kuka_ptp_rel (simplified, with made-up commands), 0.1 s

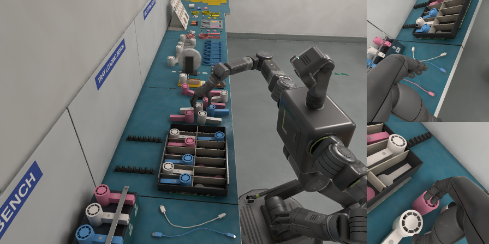R joints 107 95 -95 124 78 -58 29, 416 -383 890, 0 7 -100, 100 8 0, 62, tips 15 8 124, 24 85 125, 7 86 125, -10 40 66, -21 39 59. L joints 114 107 -70 112 125 -95 -36, 275 439 1031, 0 0 -100, -62 78 -1, 96, tips 15 12 123, 21 -106 124, 4 -106 125, -13 -107 122, -28 -104 102. Torso joints 195. Base. Camera 633 759 1736, -8 -77 -64, -100 10 0

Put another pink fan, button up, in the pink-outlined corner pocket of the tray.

R: PTP_REL {A1 2.71, A2 3.61, A3 -1.59, A4 -1.77, A5 2.22, A6 -0.83, A7 -6.22}
L: PTP_REL {A1 0.04, A2 -0.02, A3 0.10, A4 0.00, A5 0.03, A6 -0.08, A7 0.07}
